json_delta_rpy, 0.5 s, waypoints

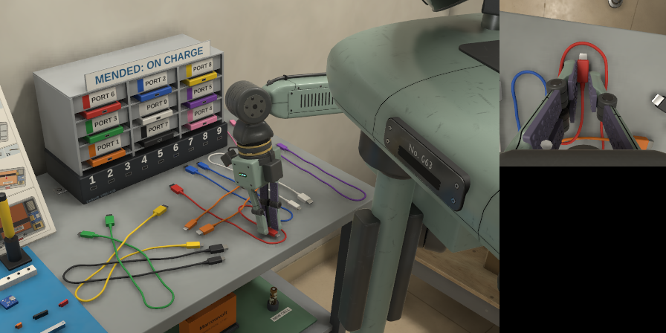R 502 124 23, -19 -11 -97, -50 87 0, 12. Base. Camera -392 490 737, 80 -29 -52, -33 -94 2

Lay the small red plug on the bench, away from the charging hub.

{"arm": {"position": {"x": 0.5, "y": 0.1, "z": -0.3}, "rotation": {"roll": 0.0, "pitch": 0.0, "yaw": -0.2}, "grip": 0.22}, "base": {"forward": -0.3, "left": 0.2, "turn_left": 0.0}}
